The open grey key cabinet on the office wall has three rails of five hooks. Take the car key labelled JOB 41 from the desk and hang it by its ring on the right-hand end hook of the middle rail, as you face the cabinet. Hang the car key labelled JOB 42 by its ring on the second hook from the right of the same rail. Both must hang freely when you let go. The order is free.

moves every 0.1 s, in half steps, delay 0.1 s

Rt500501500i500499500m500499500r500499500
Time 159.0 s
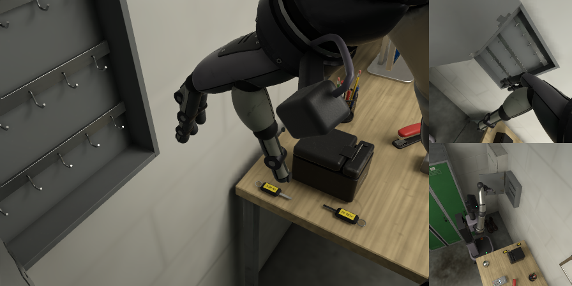C541 R501560310500600500419500559081t513490603i518589604m503590605r489590602e563571325

R502508512500504500500t500509501i500491501m500491500r500491500
R506520529498510498500t500511501i500486501m500488500r500488500
R513538559498520498500t500514501i500487501m500488500r500489500
R518556584495528497500t500506500i500501500m500497500
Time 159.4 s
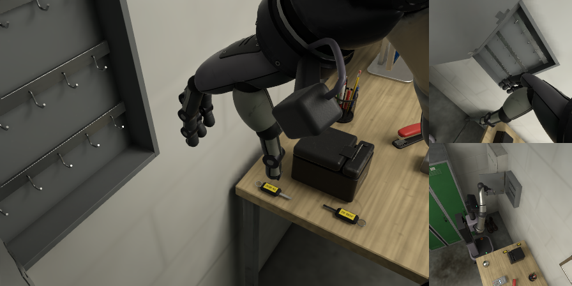C541 R501561312500600500421500562067t513499604i518578605m503580605r490580602e564571327

R524568603495534497500t500511500i500496500m500498500r500494500
R525574611493538497500t500503500i500497500m500496500r500497500
R526578615493540495500t500502500i500497500m500495500r500497500
R526578615495540495500t500502500m500499500r500498500
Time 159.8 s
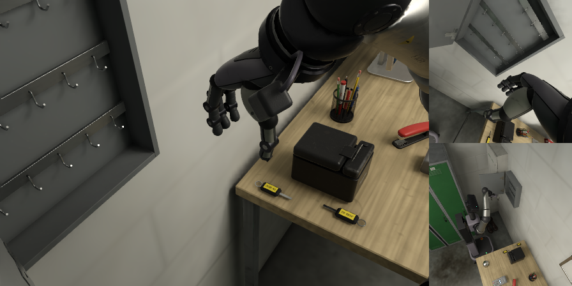C541 R505572329501600496435503575054t513508605i518573606m503575605r490574602e570572344

R526580615495538495500t501514499i500494500m500498500
R525578613495538497500t500499500i500498500
R525580613495538497500t500504500i500497500m500495500
R525580611497538496500t499492500i500502500m500499500
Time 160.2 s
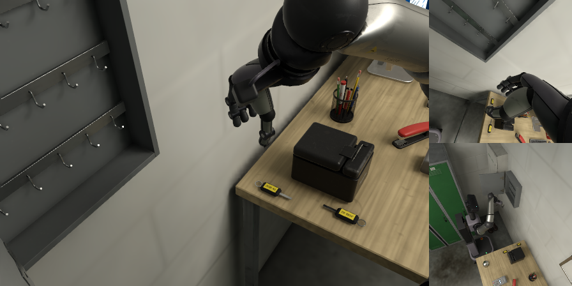C541 R509585348502600493453507588046t513513605i518570606m503572605r490572602e578576358

R525582609497538496500
R525584609497538496500t500495500
R526586607497536496500
R526586607499536496500
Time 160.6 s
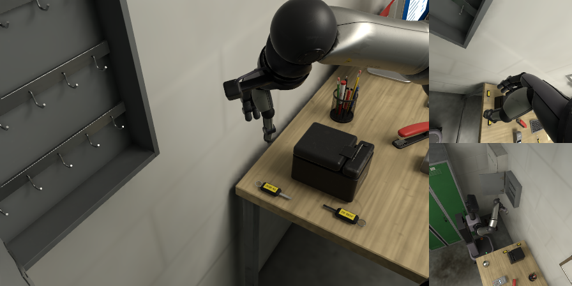C541 R513599366502599490473510596052t512507605i518572606m503572605r490572602e584583368

R524588605500536498500
R524588603502536498500
R524590603502534498500e528538531
R523590601504534497500e527532523
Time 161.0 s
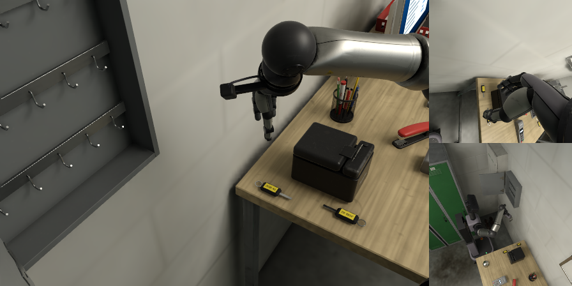C541 R518615386501599489496511599052t513507605i518572606m503572605r490572602e590592377

R523592601504532499500e523532522
R525594599504532499500
R525596599504532499500
R524596597506532499500
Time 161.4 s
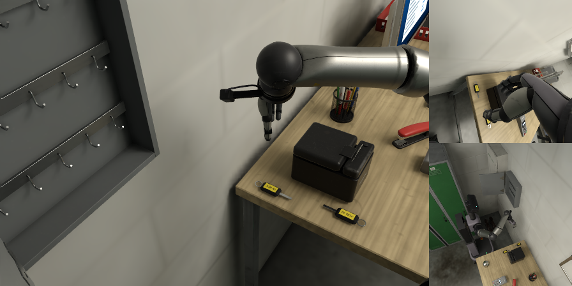C541 R522631403500600491514509599052t513507605i518572606m503572605r490572602e593598381

R523596598506532499500
R522598596506532499500
R522598596508532499500
R522600594508530499500
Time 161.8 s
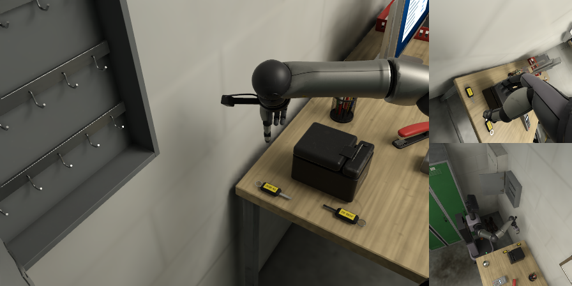C541 R525647420499600494532506595052t513507605i518572606m503572605r490572602e593604385

R521604588508528499500
R518608576506526499500
R515612560506524499500
R512614542506522499500
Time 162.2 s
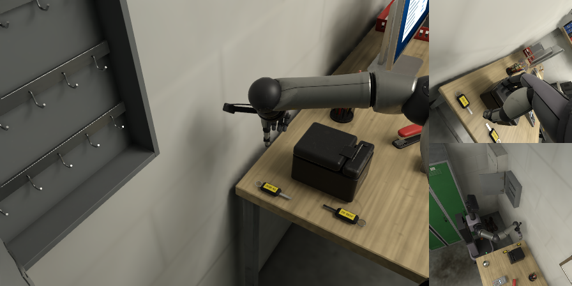C541 R528663432499600496545503589052t513507605i518572606m503572605r490572602e590609387

R507606525506516499500
R504588511506512499500
R500560502
hold
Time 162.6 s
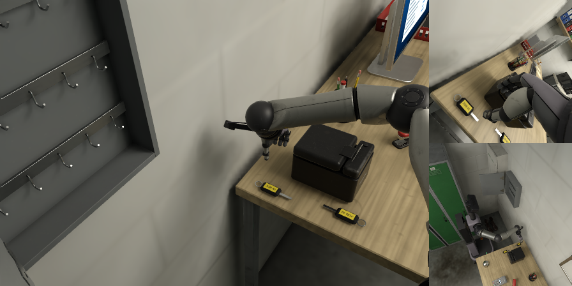C541 R529679437500600499553500585052t513507605i518572606m503572605r490572602e585614389

hold
R502502498
hold
hold
hold
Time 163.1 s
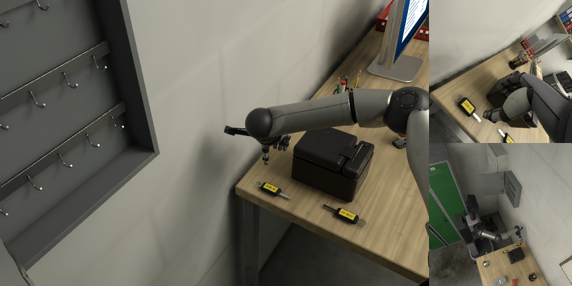C541 R529682437500600500553500585052t513507605i518572606m503572605r490572602e584616390

hold
R499496496
R499496494
hold
R499496496
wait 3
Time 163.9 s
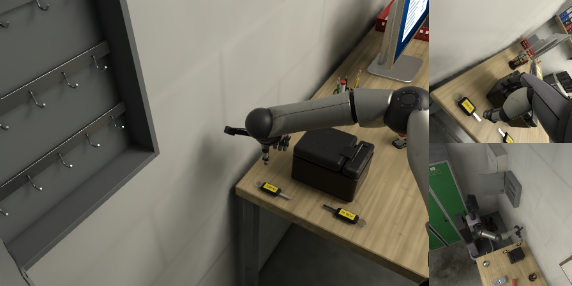C541 R529682437500600500553500585052t513507605i518572606m503572605r490572602e584616390

R500518498
R500540500
R502568502
R500584502
R502594502500502502500
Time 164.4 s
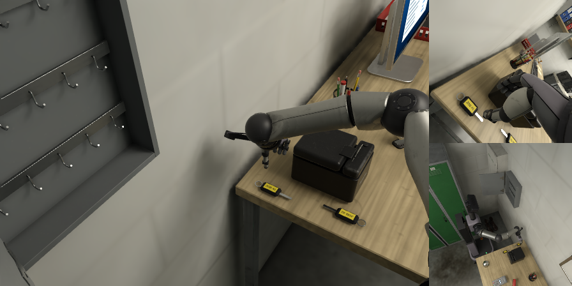C541 R529687437500600500553500585052t513507605i518572606m503572605r490572602e583617390

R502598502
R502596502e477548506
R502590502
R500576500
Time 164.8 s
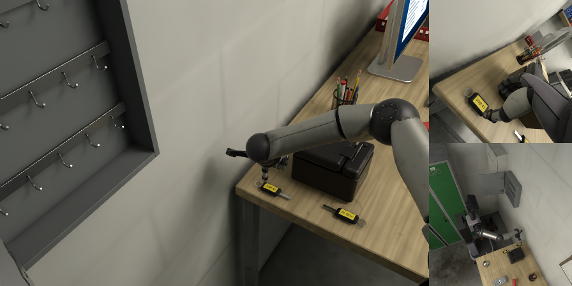C541 R529703438500600500554500584052t513507605i518572606m503572605r490572602e579624391

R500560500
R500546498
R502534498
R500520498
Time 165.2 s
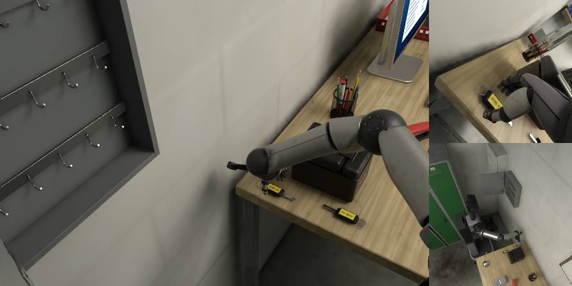C541 R529715438500600500554500584052t513507605i518572606m503572605r490572602e575630391

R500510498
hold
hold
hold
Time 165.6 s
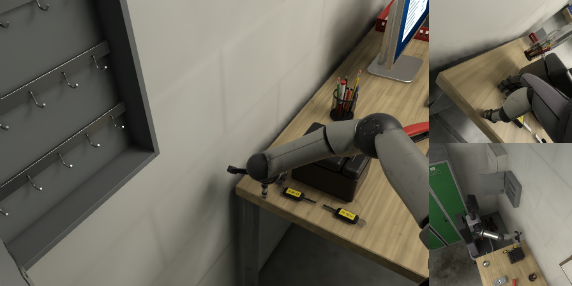C541 R529718438499600500554500584052t513507605i518572606m503572605r490572602e574631391

R499480496t500491500i500509500m500509500r500509500
R501462494m500511500
R512446488500498500500m500508500
R528446476500496500500m500502500
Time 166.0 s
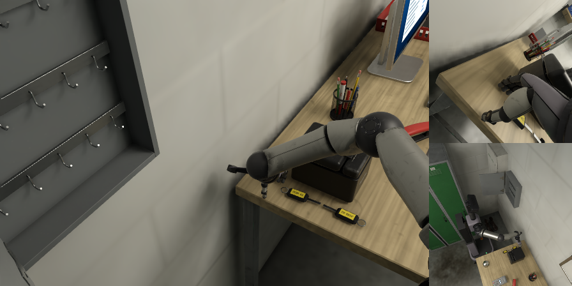C541 R529714438499600500554500584068t513500605i518580606m503580605r490580602e576629391

R550458464500492500500
R566478453500490498500
R568502452500488500500
R560522460500490500500
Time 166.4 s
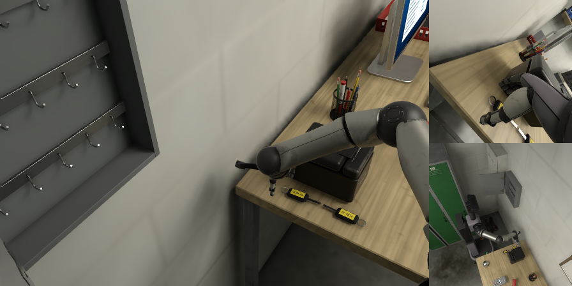C541 R538708433500600500550500586070t513498605i518581606m503581606r490581602e589625392

R538534476
R521540490
R507538497
R502532500
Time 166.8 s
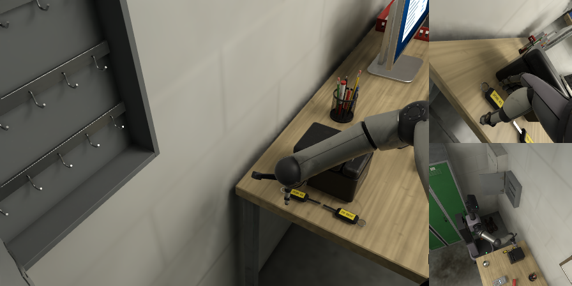C541 R544713429499600500547500588070t513498605i518581606m503581606r490581602e593626392

R502520498
R500510498
hold
hold
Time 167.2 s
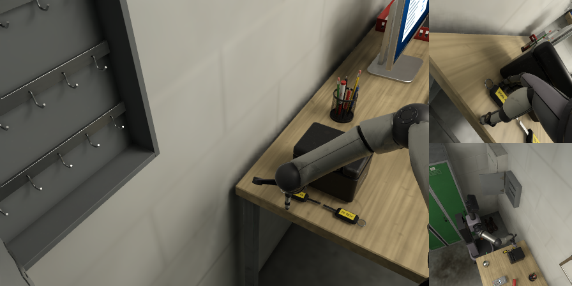C541 R544718429499600500547500588070t513498605i518581606m503581606r490581602e591628392

hold
R507498495
R515498491500502498500
hold
hold
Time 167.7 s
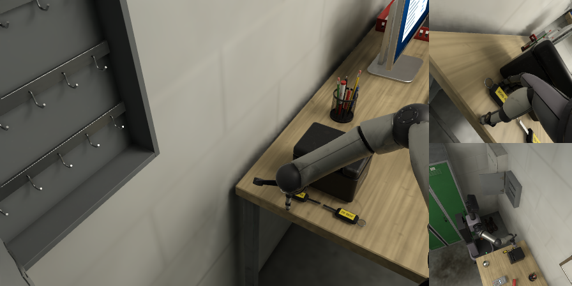C541 R545718429500600500547500588070t513498605i518581606m503581606r490581602e592628392

hold
hold
Rt500503500i500498500m500496500r500496500
Rt500504500i500497500r500495500
Rt500504500m500495500
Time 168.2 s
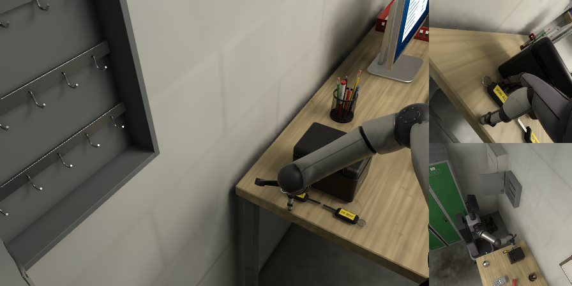C541 R546718428500600500548500588069t513499605i518580606m503580606r490580602e593628392

Rt500504500i500497500m500495500r500495500
Rt500504500m500495500r500495500
Rt500504500i500498500m500495500r500495500
Rt500504500i500498500m500495500r500495500
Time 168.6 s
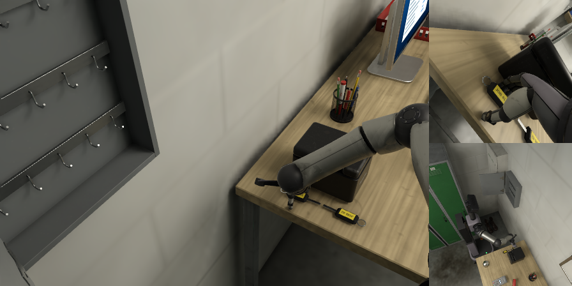C541 R546718428500600500548500588059t513504605i518576606m503574606r490573602e593628392

Rt500504500i500498500m500495500r500495500
Rt500504500i500498500m500495500r500495500
Rt500504500i500497500m500495500r500495500
Rt500504500m500494500r500495500
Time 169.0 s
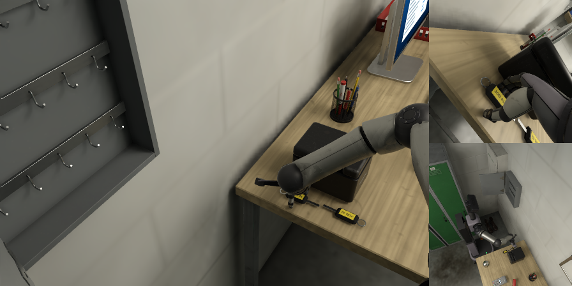C541 R546718428500600500548500588049t513509605i518574606m503567606r490567602e593628392

Rt500504500i500498500m500494500r500495500
Rt500504500i500497500m500494500r500495500
Rt500504500m500494500r500495500
Rt500504500i500497500m500494500r500495500
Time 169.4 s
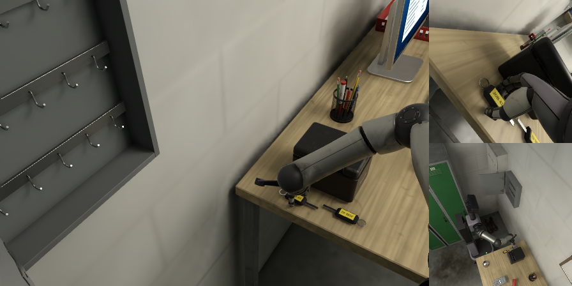C541 R546718428500600500548500588040t513513605i518571606m503561606r490561602e593628392

Rt500505500i500496500m500494500r500495500
Rt500500499m500499499r500495500
Ri500495500r500495500
Ri500494500r500494500
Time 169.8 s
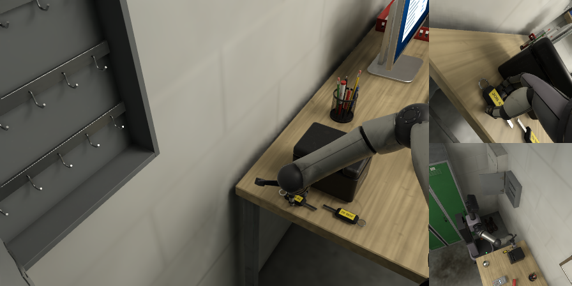C541 R546717428500600500548500588035t513515605i517567606m503557606r490555602e593628392

Rt499501500i500494499r500500499
Rt499501500i500493499
Ri500494499
Ri500496500
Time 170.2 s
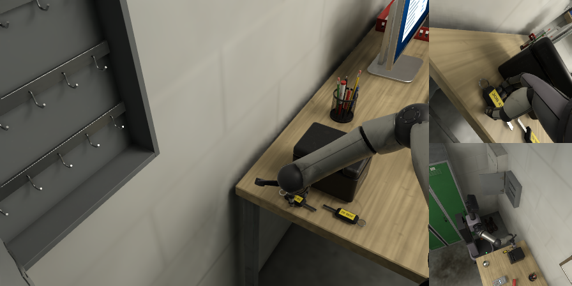C541 R546718428500600500548500588033t513513604i517560605m503557605r489554602e593628392

Rt501507500i500499500m500499500
Rt501513498i500497499m500497499
Rt502517497i500494498m500496499r500499500
Rt501515497i500492498
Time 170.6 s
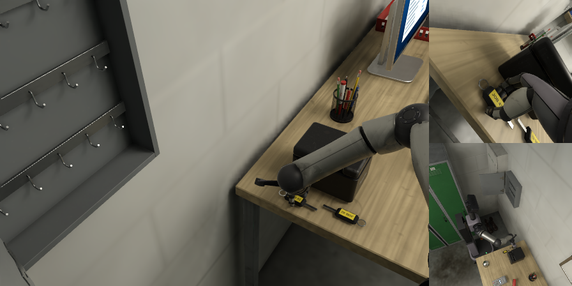C541 R546718428500600500548500588031t513515604i518559605m503557605r490555602e593628392

Rt501515497i500491498m500495498
hold
Rr500498499
Rm500495499
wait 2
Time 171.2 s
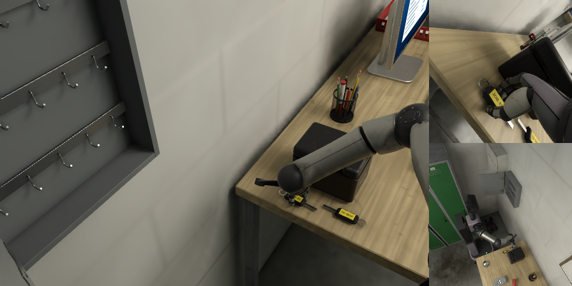C541 R546718428500600500548500588030t513516604i518559605m503557605r489554601e593628392

R502480498
R502460498
R502432498e540488495
R500412498e545484491
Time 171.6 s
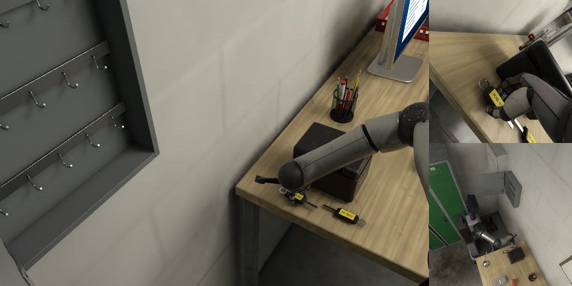C541 R546714428500600500548500588030t513516604i518559605m503556605r489554601e594627392

R500402498
R500402498
R500416498
R500436498
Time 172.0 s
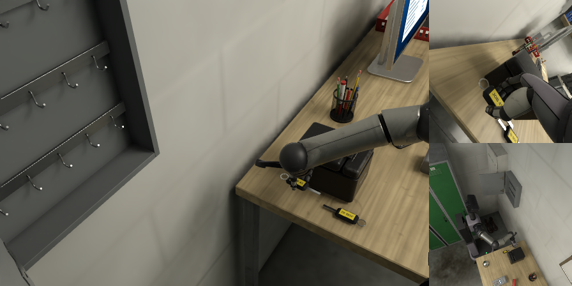C541 R546699428500600500548500588030t513516604i518559605m503556605r489554601e601624391

R500460498
hold
hold
hold
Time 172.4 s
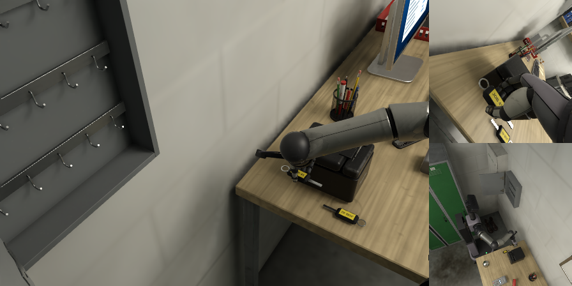C541 R546693428500600500548500588030t513516604i518559605m503556605r489554601e604622390

Rt499515497
hold
R495486495502500502500
R492466487503502506500
R479440475508504511500
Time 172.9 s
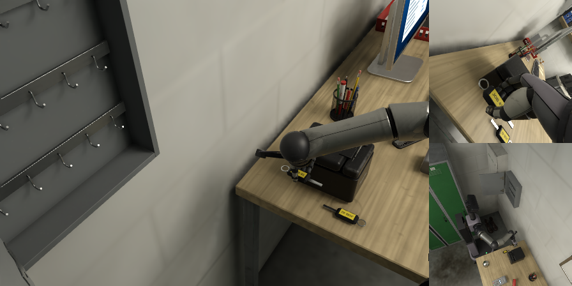C541 R546692428500600500548500588030t512515604i518559605m503557605r489555601e604622390

R468418459514508520500
R455402445517510525500
R449392436520510529500
R445390433522510530500
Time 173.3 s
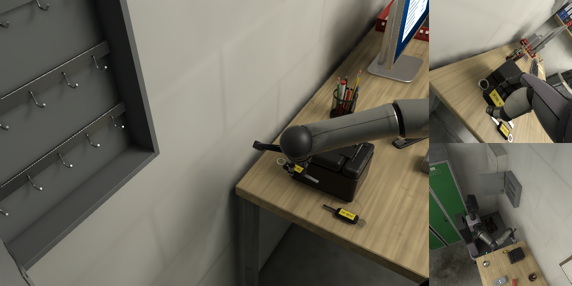C541 R541681423491599506551499586030t512515604i518559605m503557605r489555601e606620389

R445390433522512530500
R442390432522512530500
R442392430520512531500
R440392430520512531500
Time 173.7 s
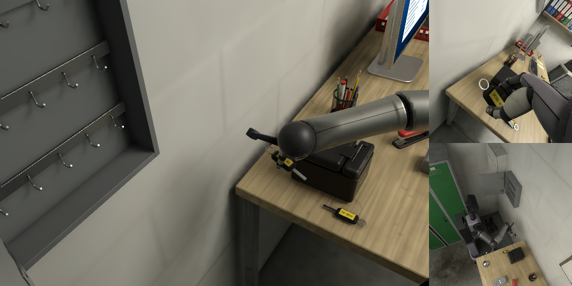C541 R532663413475595519557498582030t512516604i518559605m503557605r489555601e604613387

R440394428522512532500e454446484
R438396428522512532500t501515497i499492498m501495498e449442479
R437398426522510532500e445426466
R437400426522510532500e443420456
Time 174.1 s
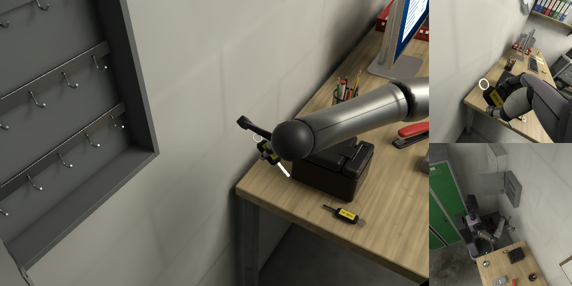C541 R522645402460586533563499578030t512516604i518559605m503557605r489555601e597604384

R437400424522512532500e440424450
R435402423522512532500e435432445
R433402423522512532500e436426431
R432404421522512532500e435430423
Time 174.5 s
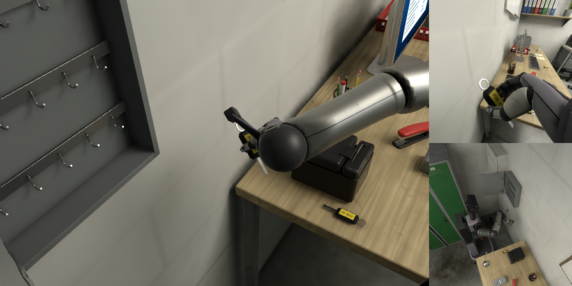C541 R511629391448572546568501574030t513515604i517559605m504557605r489555601e587592377

R432406419522512532500
R432408419522512532500
R428408420522512532500e433454413
R426410422522510532500e434456400
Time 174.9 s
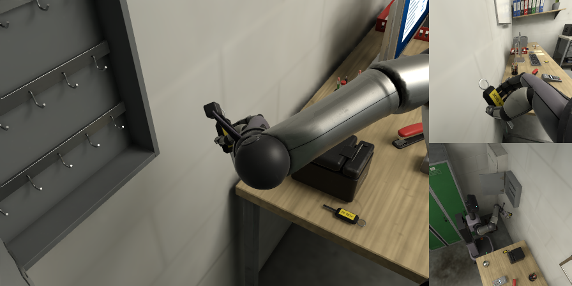C541 R500613379440555558572505569030t513516604i517559605m504557605r489555601e576581364

R423410425522510532500
R420412432520510531500
R417416440519510527500
R415420451517508523500
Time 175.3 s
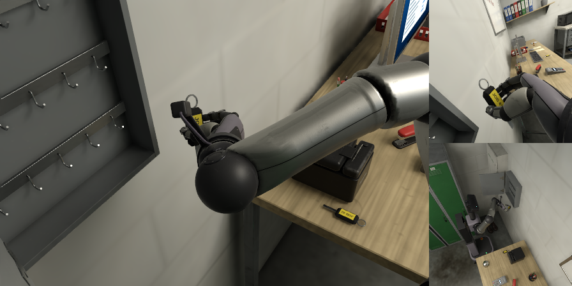C541 R487597367436536568575510565030t513516604i517559605m504557605r489555601e565575349

R413422459516506521500
R421430468514506518500
R433442478511504514500
R455458486
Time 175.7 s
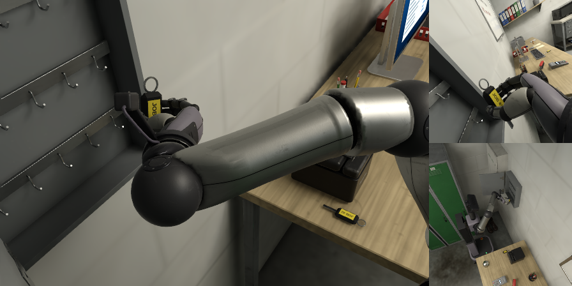C541 R473584360436523573577514563030t513516604i517559605m504557605r489555601e552578336

R474476493505500505500
R491488498503500504500
hold
hold
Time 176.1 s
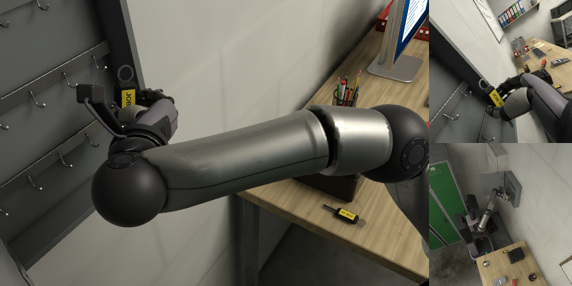C541 R467579358436518575577515562030t513516604i517559605m504557605r489555601e546581331

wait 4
R502500500
hold
hold
hold
R488500512502500502500
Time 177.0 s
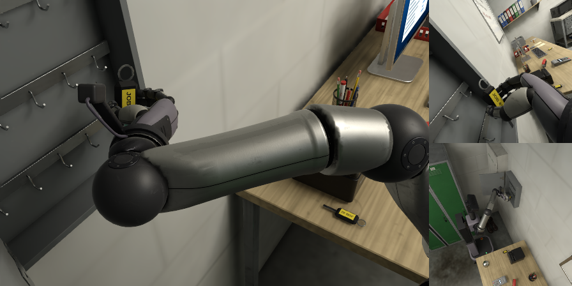C541 R467579359436518575577515562030t513516604i517559605m504557605r489555601e546580331

R475502527
R464506535502500502500
R462508534
R464510527
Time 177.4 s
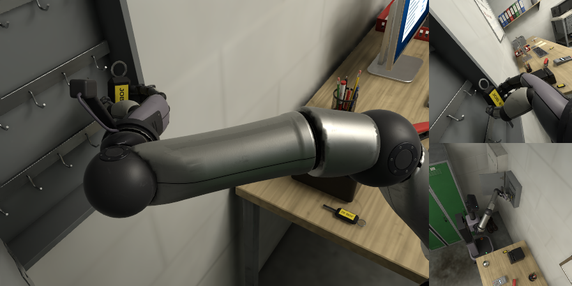C541 R462580364436516575577515562030t513516604i517559605m504557605r489555601e542584332

R468512522
R475512517
R480514514
R484514511
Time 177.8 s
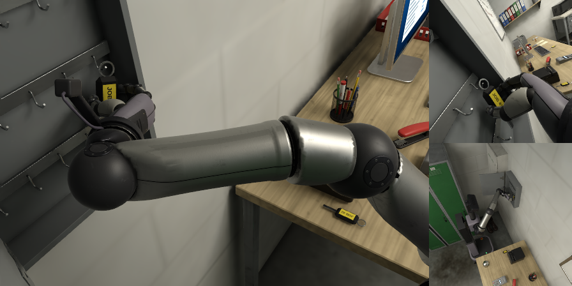C541 R458582367436516575577515562030t513516604i517559605m504557605r489555601e539587331

R487514508
R493510505
Rt502515497r501499500
hold
